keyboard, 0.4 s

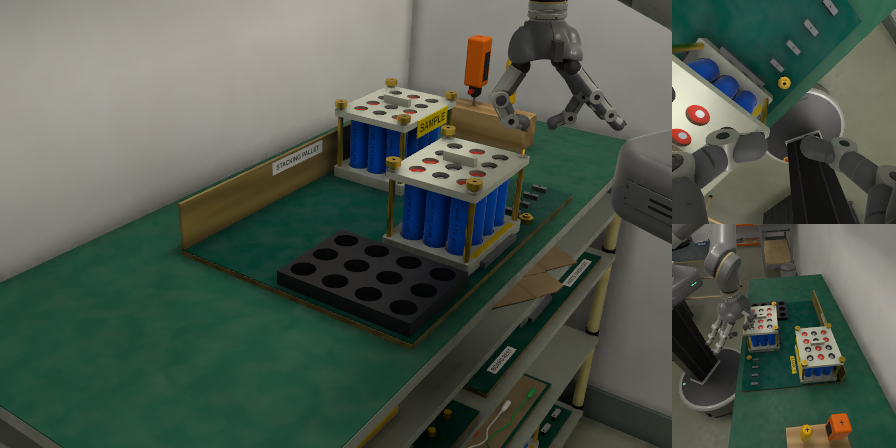R 341 433 1211, 4 100 -6, 100 -4 9, 29, tips 0 -27 158, 30 124 158, 0 25 160, -30 122 159. Base. Camera 623, 1 45 89, 100 -2 0

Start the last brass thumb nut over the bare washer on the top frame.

> d4 f63 w6 k7 e27 j1 x1
